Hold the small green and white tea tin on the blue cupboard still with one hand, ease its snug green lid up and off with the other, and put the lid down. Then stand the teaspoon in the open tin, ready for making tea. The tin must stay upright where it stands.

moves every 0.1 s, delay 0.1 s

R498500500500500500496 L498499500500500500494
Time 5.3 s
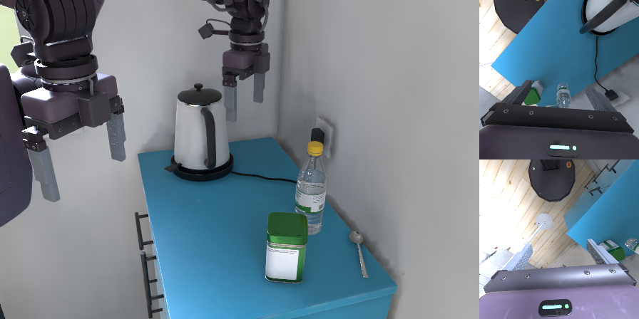C529 R447575375500600500547500588110e385510332 L502585459500600500547500588110e429512485

R499501501502497499500 L499500499500502500500
R501503502504492497500 L499500497500504499500
R503505503506487494500e497506479 L500501495500505499500
R504507505509483492500e496509473 L500501495500506499500
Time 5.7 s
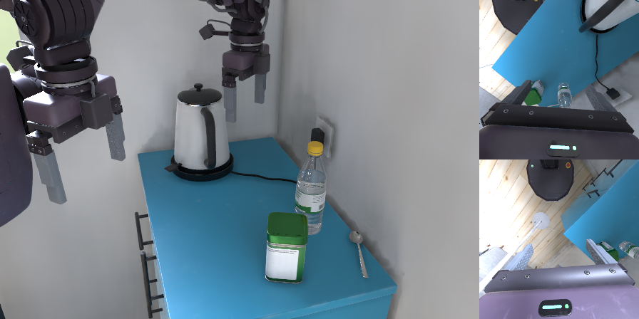C529 R448577376503600504539495592106e385511329 L502585459501600500550500586107e429512485

R505508507510478489500 L500501495500508499500
R507509509511474486500 L500502494500510499500
R508510510511472483500 L501503493500512499500
R508510510510472481500 L502504492500515498500
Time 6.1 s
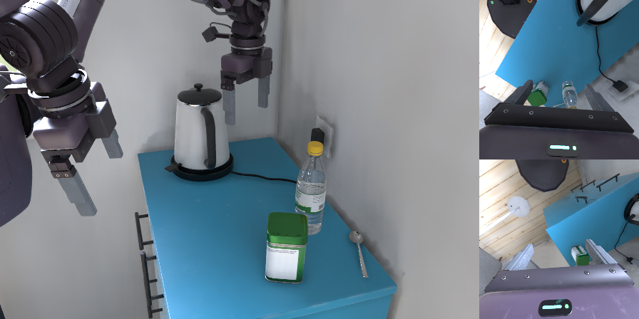C529 R452581380516596523503477597106e383517315 L503586456502600500562499579104e429512485

R508510510509473480500e492522469 L502505490501517498500e509505502
R507510509508474479500e491522472 L502505489501518498500e510506501
R507509509507475477500e492524474 L503505490500518498500
R507509509506476475500e493525476 L503505490500518498500
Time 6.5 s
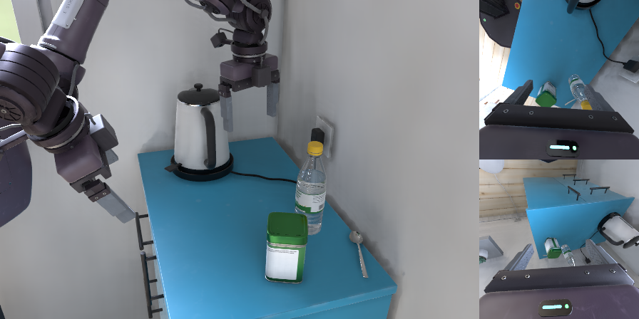C529 R456585384530584544456471585106e379527301 L505589452504600500580497560104e432514485

R507509509505477474500e494525479 L502505489501518498500e510505500
R507509508505479473500e495525481 L502505489501518498500e511506500
R508508508504480471500 L504505489501518498500e508503497
R508508508502482470500 L503505489501518498500e510504498
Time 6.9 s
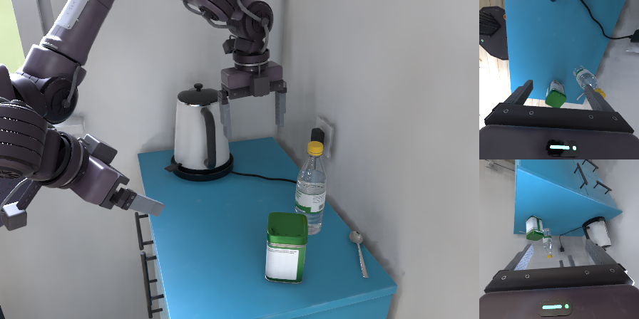C529 R459590388542565563422491562106e377537291 L507591447507600499593494536104e434515485

R507508508502484469500 L502505489501518498500e510506499
R506508508501485468500 L503505490501518498500
R506508507500487468500 L503505490502518498500e508503496
R506507507500489467500 L502505489502518498500e511505498
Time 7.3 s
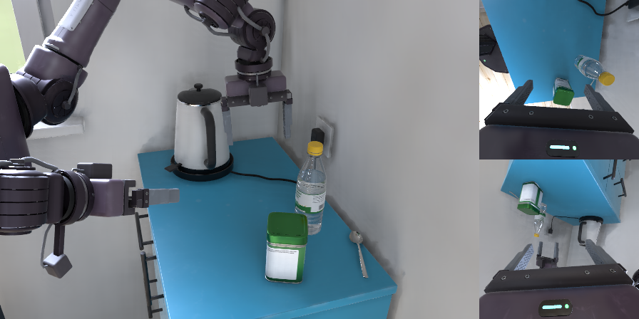C529 R463593392551541576414530541106e376549286 L509594443509600499599491508104e437517485

R507507507500491466500 L503505489501518498500e509504497
R507507507500493465500 L503505489501518498500e507503495
R506507507499495465500 L503505489502518497500e510505497
R506506506499498464500 L502505489502518497500e510504496
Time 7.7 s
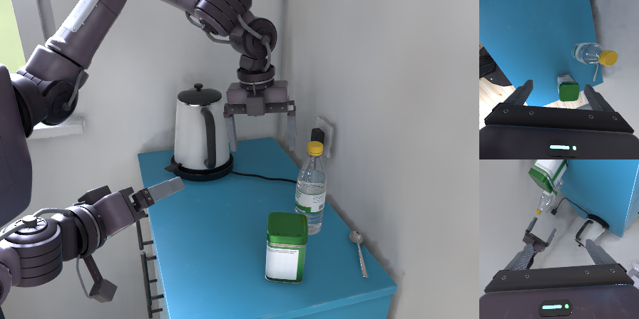C529 R467597396555514582435570531106e380561284 L511597438512599499597488480104e440518484

R506506506499500464500 L502505490502518498500e507502493
R505506506499501465500 L502505490503518498500e510505494
R505506506499503465500 L503505489503518498500e511506495
R506506506500506465500 L503505489502518498500
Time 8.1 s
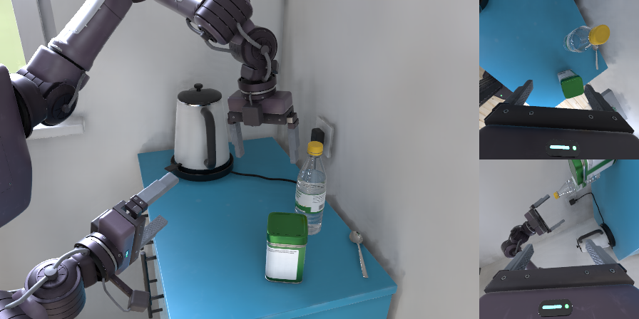C529 R470599398555489583474592530106e388575287 L512599434515599499589486457104e444520483

R507507506498509468500 L503505489502518498500e508502493
R508508507495513471500 L502505489503518497500e510505494
R510512507489517478500 L502505490503518497500e509505494
R513516508483522486500 L503505490503518498500e510506494
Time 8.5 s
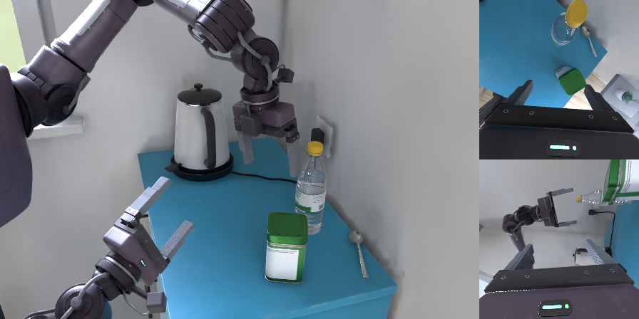C529 R474604401555465575529593523106e396590296 L514602429518598499571486431104e447522482

R516518508479525491500 L503504489503518498500e510505493
R516519509476524493500 L502505489503517498500e508502491
R516518508475523494500 L503505489503517498500e508503491
R516518508474522496500 L503504489504518497500e510506493
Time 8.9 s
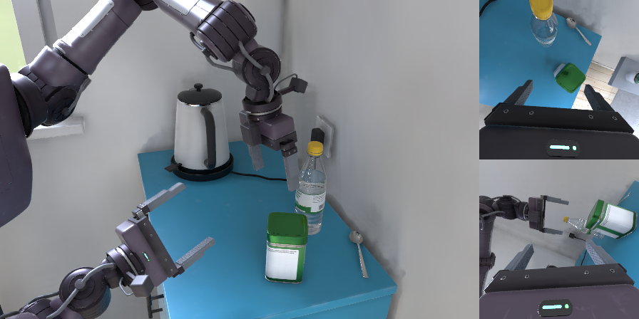C529 R481611405573476563542589485106e402592302 L516605425520598498552488415104e450523479

R516518508472521498500 L502505489504518497500e509505493
R517517508471519498500 L502505489504518498500e509506493
R516517507471518500500 L502505490504517498500e509507492
R515517507470517502500 L503505490503516498500
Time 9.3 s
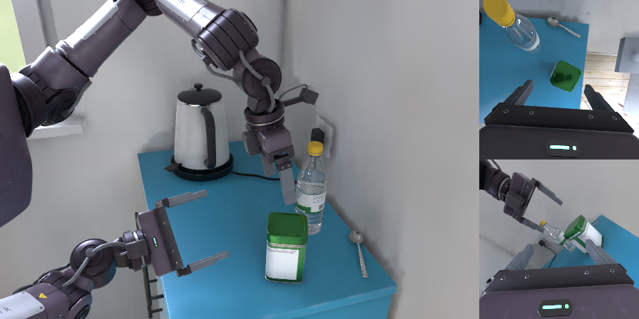C529 R490620409591496541533567433106e409592311 L518607420523597498523493403104e453526477

R515517507470515503500 L502503490503515498500e506502492
R514518507470514505500 L501503493503512498500e508506495
R513516506471512506500 L501502494502509498500e507506496
R512515506472510507500 L500502496502507499500e505503495
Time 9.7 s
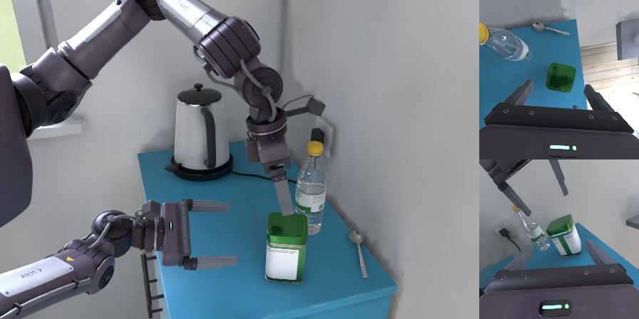C529 R496627412597513520514534407106e416591324 L520609416525597498504497400104e456527475

R509511504478508507500 L500501496502507499500
R504507502486505505500 L499501496501506499500
R501504501493502503500 L499500496501504500500
hold
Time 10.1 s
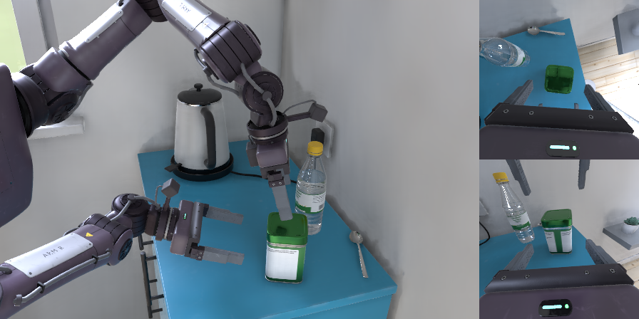C529 R501633414597525501501502400106e418594332 L521610415526597498493500400104e457528474

hold
hold
hold
hold
hold
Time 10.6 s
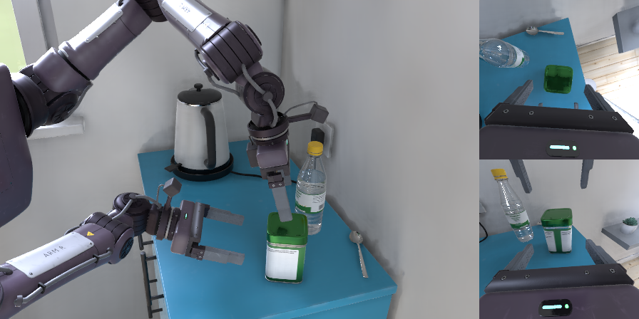C529 R501633414597526501501500400106e418595333 L521611414525597498492500400104e457528473

R497498499 L497498500
hold
hold
R499499500
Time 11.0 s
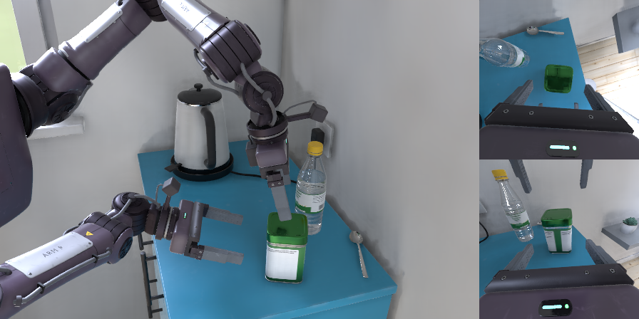C529 R500633414597526501501500400106e418595332 L520610414526597498492500400104e457528473

hold
R500500500
R504502500
R510506500
R518510500500501500500 L498500499
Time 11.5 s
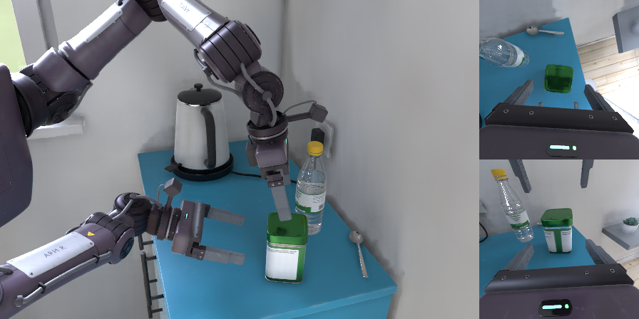C529 R501633414597526501501500400106e418595333 L520610414525597498492500400104e457528473

R524513499 L498503500
R524512499 L499512500
R522508499 L500521499e510514501
R520506500 L500523499500501499500e512519502
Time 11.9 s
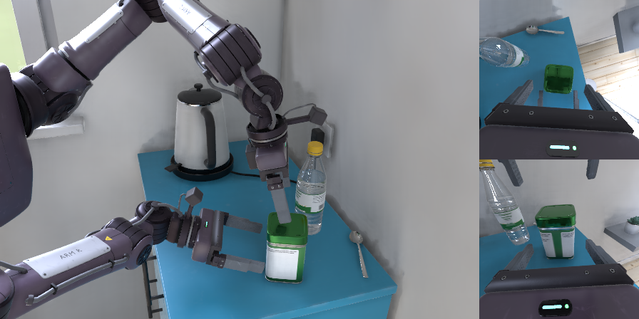C529 R512639414597526500499500400106e418598338 L520613414526597498492500400104e458528473

R518505499 L501522500e510515501
R511502499 L501518500
R503500499500500500460 L500514500
R499499500500500500460 L499512499
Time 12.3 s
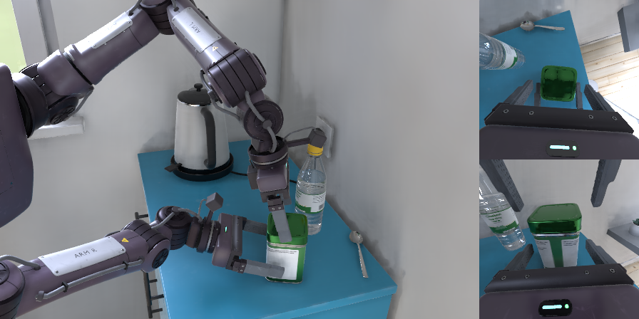C529 R520641415597526500500500400106e418600343 L521622414526597498491500400104e461534474

R498498499500500499460 L499510499
R498499499
R499499500500500500460 L500501500
R499499500500500500473
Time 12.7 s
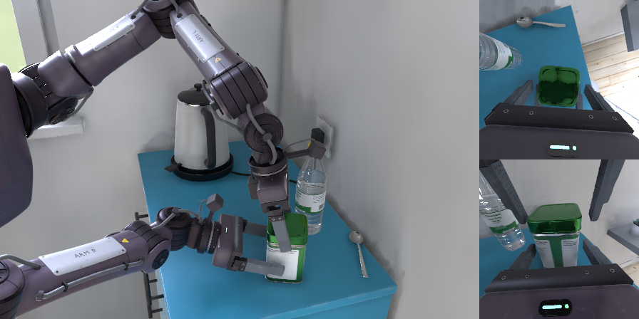C529 R520641414597526500500500400095e418600343 L522627414526597498491500400104e463536473

L498499500500500500463
hold
hold
hold
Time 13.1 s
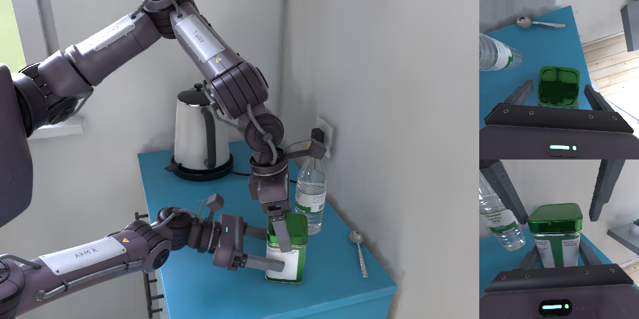C529 R520642415597526500500500400074e418600343 L522628414526597498491500400103e463536473

hold
hold
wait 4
L499498498
hold
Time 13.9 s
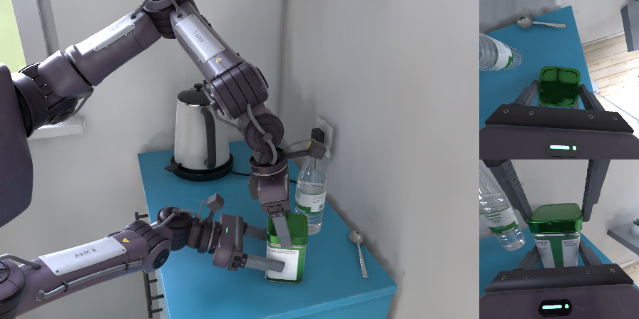C529 R520642414597526500500500400074e418600343 L522628414526597498491500400081e463536473

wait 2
L499497499
R498500500 L499495499
L499493499
L498491499
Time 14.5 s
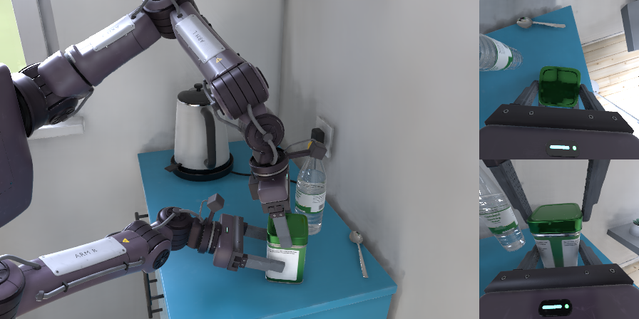C529 R520642414597526500500500400074e418600343 L522627414526597498491501400081e463536473

R498500500 L498494499
L498493499
L499489499
L499486499
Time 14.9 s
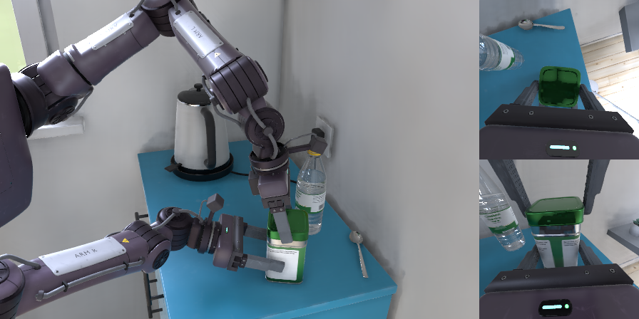C529 R520642414597526500500500400074e418600343 L522624414526597498491500400081e462535473

L498487500
L498489501
L498493501
L499497500
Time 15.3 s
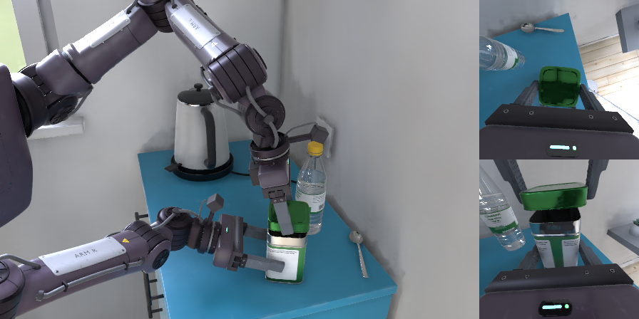C529 R520642414597526500500500400074e418600343 L522619414526597498491500400081e461533474

hold
hold
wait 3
L498499501
hold
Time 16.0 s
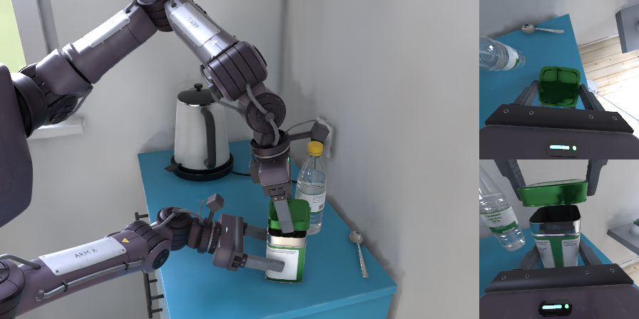C529 R520642415597526500500500400074e418600343 L522619414526597498491500400081e460532473

hold
hold
R498500500500500500532 L496499504500499500500
R498499500 L493499510500497500500
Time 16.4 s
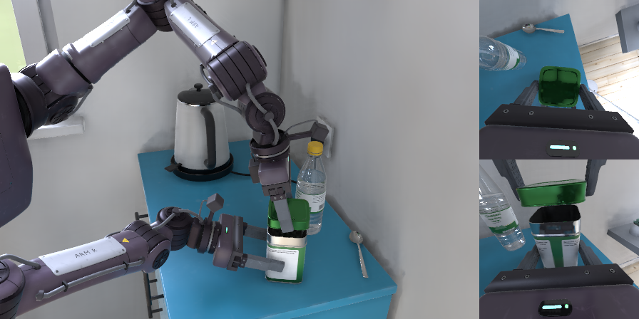C529 R520642415597526500500500400074e418600343 L522619414526597498491500400081e460533474

L490498517500495500500
L489498521500495500500
L488498522500494500500
L487498521500494500500
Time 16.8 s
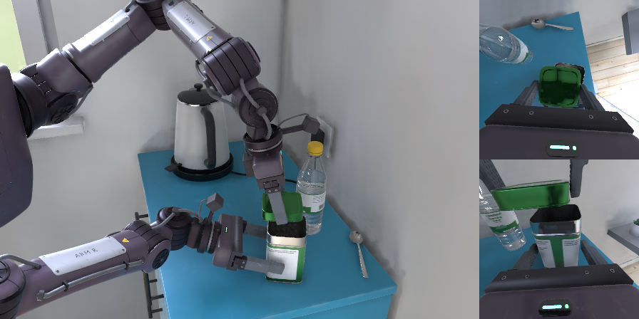C529 R520642415597526500500500400094e418600344 L519619421526597499497500400081e458533480

L487498521500494500500
L488498521500494501500
R496498499 L488498521501494500500e490500513
R491498499 L488499521501494500500e488496511
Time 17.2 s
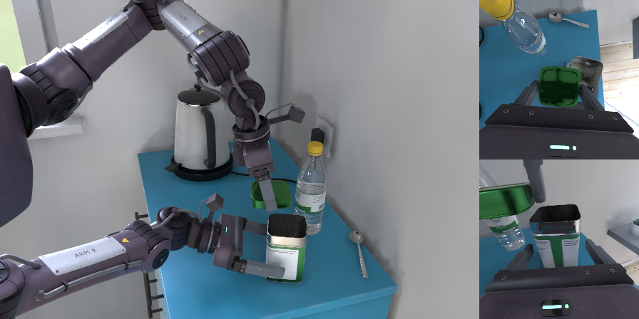C529 R520642415597526500500500400106e418600343 L514618430526597501506499400081e454535489

R482496499 L487500521500494500500e488496511
R473495500 L488503521500494500500e488496511
R468494498 L489512519500494500500e492499508
R467493495500499500500 L490523516501494500500
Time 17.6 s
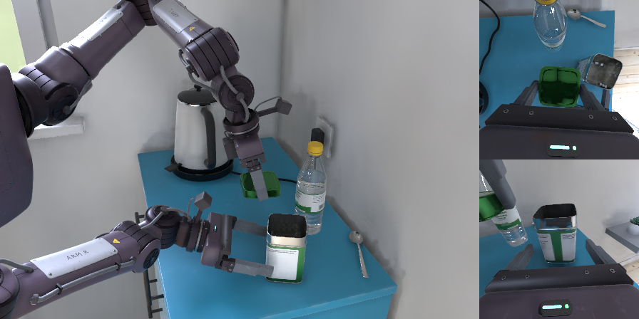C529 R513640415597526500500500400106e418599339 L509619440526597504515500401081e448534495

R467490486500495499500 L491535512501494500500
R466487478500492498500 L493544508500495500500
R464484472500490498500 L494545506500495499500
R463483470501489498500e487468457 L493541506500495499500e512521502
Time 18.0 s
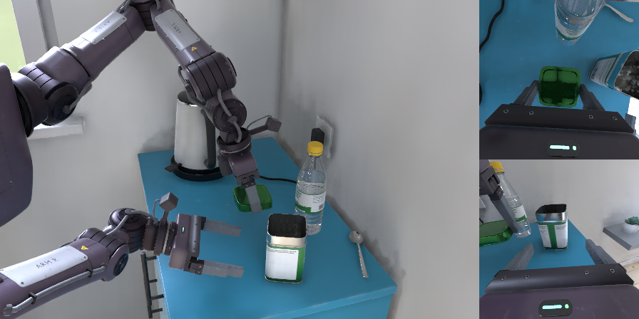C529 R498636409597525506507500400106e417591326 L506634446525597506524500403081e449538497

R462482470501489498500e485465460 L494530505
R462482470500489497500e483461466 L496520504500498500500
R462482470500489497500e477469465 L498512502
R463483470501490497500e466491459 L499508500
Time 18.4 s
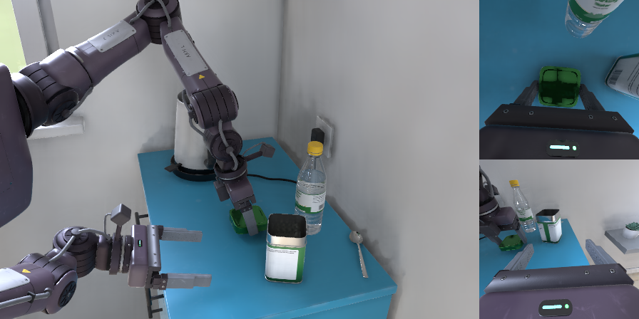C529 R482629396595522523523500403106e411575309 L504648448525597508529500404081e453545498

R466484472501490497500e456503457 L498506499
R470486475500491497500e454505460 L498504499500500500519
R477490483500494498500e464504472 L499502500
R485494490500496499500e474502484
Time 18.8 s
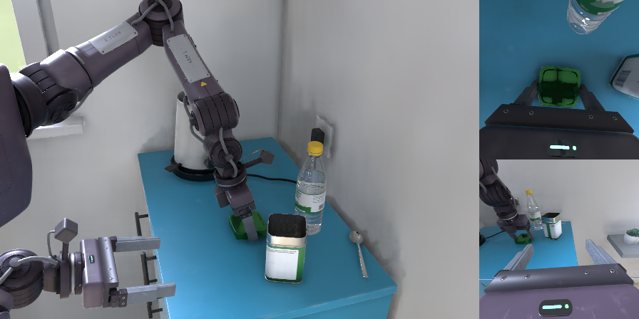C529 R468622383591518537537500407106e393573291 L504652448524597508530500404081e454546497

R494496496500498499500e487502492
Re497501497
hold
hold
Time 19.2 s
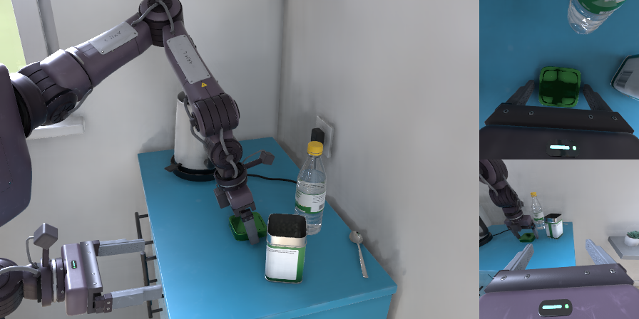C529 R464621381590517540541500409106e387574286 L504652448524597508530500405100e454546497

hold
hold
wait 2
L498492500
L499485500500501499500
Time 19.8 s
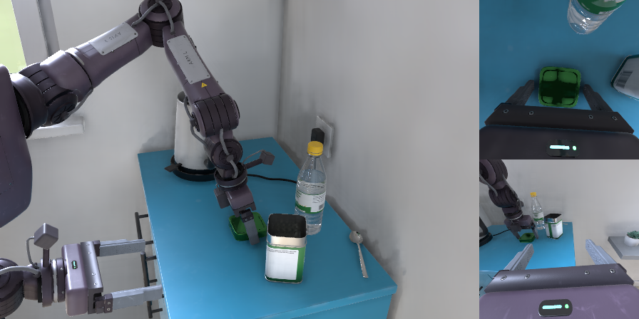C529 R464621381590517540540500409106e387574286 L504652448524597508530500404100e454546497

L502478499500502497500
L506474498501504494460
L514480498504510486460
L521489498507516479460
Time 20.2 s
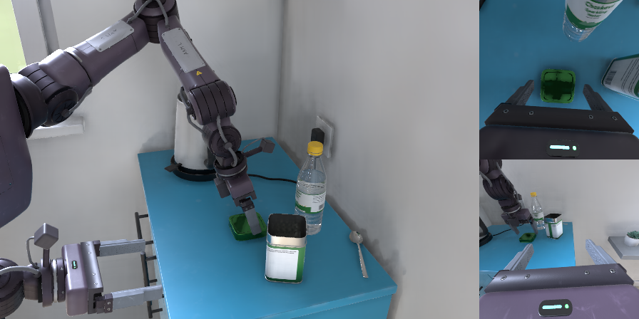C529 R464621381590517540541500409106e387574286 L505645448528596508527500404100e451544499

L523494497509517476500
L523494496510516474460
L519494496512516474464
L514493495511513475500
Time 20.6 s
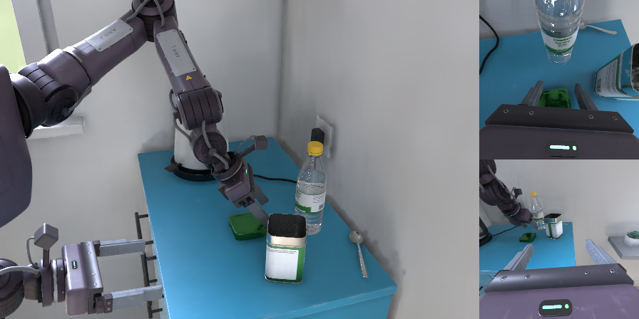C529 R464621381590517540540500409106e387574286 L516640446562578508503508400059e450544500

L507494496501503480500
L501495496489492486500
L496497497478485491500
L493498497472481494500
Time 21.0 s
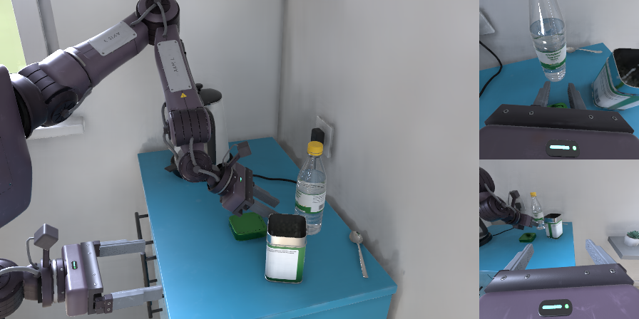C529 R464621381590517540540500409106e387574286 L520638445582557507502510401035e452548500

L491498497469479495500
L488499497468479495500
L487499496468480495500
R498500499 L488498496468481495500
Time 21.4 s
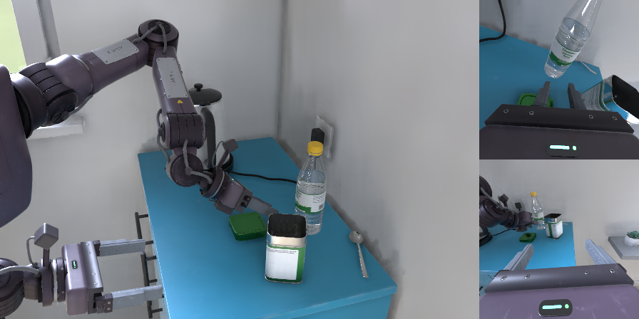C529 R464621381590517540541500409106e387574286 L517638443584553508527470409035e447564509

L489497497468481494500e479530514
L492496497469481494500e478530513
L496493496474483495500e479537509
L499490494479485496500e484540502
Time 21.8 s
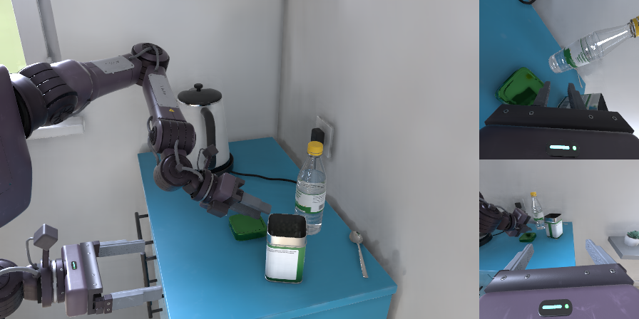C529 R464621381590517540541500409106e386574286 L512637442586549508547426451035e439579516

L508485490484488497500
L520480489493492498500
L529475487499495499500
R499499500 L534471486500495500500
